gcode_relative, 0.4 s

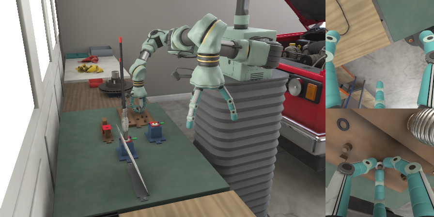R 413 -364 23, -1 0 -100, -4 -100 0, 14, tips 0 -15 147, 14 8 146, -13 7 147. L 444 442 304, 0 0 -100, 0 -100 0, 142, tips 0 82 147, 71 -41 147, -71 -41 147. Base. Camera 839 1120 617, -34 -87 -35, -93 36 0

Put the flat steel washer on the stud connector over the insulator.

T1 G91 G1 X0.1 Y0.1 Z8.3 A0.0 B0.0 C0.0 S0.0
